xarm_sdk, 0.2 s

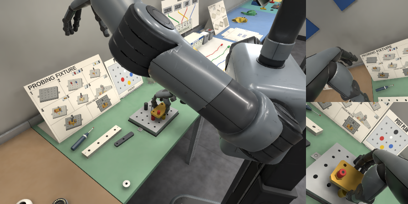R 365 -282 82, 1 1 -100, 92 -39 1, 52, tips 16 10 124, 26 79 124, 6 79 124, -13 42 57. L 601 -83 532, 0 0 -100, -100 0 0, 96, tips 17 13 122, 29 -106 123, 6 -107 125, -18 -107 121. Base. Camera 253 535 783, 14 -77 -63, -97 -22 4
right.set_servo_cartesian([364.8, -282.3, 81.7, 179.6, -1.1, 66.9])
right.set_gripper_position(459)
right.move_thumb(16.2, 10.2, 123.6)
right.move_index(26.4, 78.5, 124.1)
right.move_middle(5.6, 78.6, 123.7)
right.move_ring(-13.5, 42.2, 57.0)
left.set_servo_cartesian([600.6, -82.9, 532.4, 179.9, 0.0, -90.0])
left.set_gripper_position(850)
left.move_thumb(16.9, 12.6, 122.0)
left.move_index(29.1, -106.0, 123.5)
left.move_middle(5.6, -106.9, 124.6)
left.move_ring(-18.0, -107.0, 121.0)
base.move(0.0, 0.0, 0.0)

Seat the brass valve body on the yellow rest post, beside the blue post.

right.set_servo_cartesian([363.6, -281.8, 78.4, 180.5, -1.0, 66.9])
right.set_gripper_position(329)
right.move_thumb(19.3, 41.9, 117.5)
right.move_index(25.6, 63.9, 121.7)
right.move_middle(5.6, 64.0, 120.5)
right.move_ring(-13.2, 41.4, 57.5)
left.set_servo_cartesian([600.6, -83.1, 532.7, 179.9, 0.0, -90.0])
base.move(0.2, -0.1, 0.0)
